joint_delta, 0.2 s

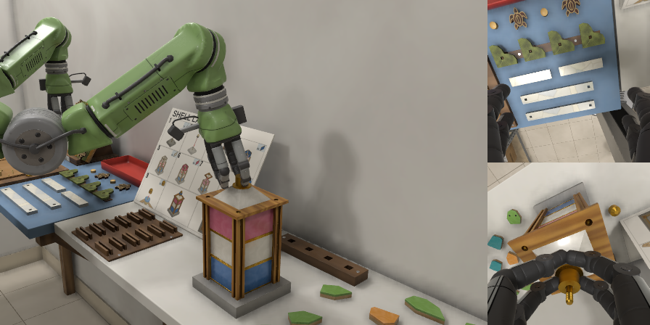R joints 10 -2 58 68 125 141 36, 562 -283 242, 24 -4 -97, 19 98 0, 0, tips 19 -7 141, 18 3 139, -18 17 146, -18 -17 146. L joints 36 -35 87 66 73 -163 127, 359 401 224, 0 0 -100, 0 -100 0, 126, tips 18 74 147, 18 -74 147, -18 -74 147, -18 74 147. Torso joints 842. Base. Camera 158 -1080 561, 45 84 -30, 88 -47 1

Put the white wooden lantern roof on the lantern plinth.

R500499496503503495504500t500497502i500504502m500485495r500515494 B500500500
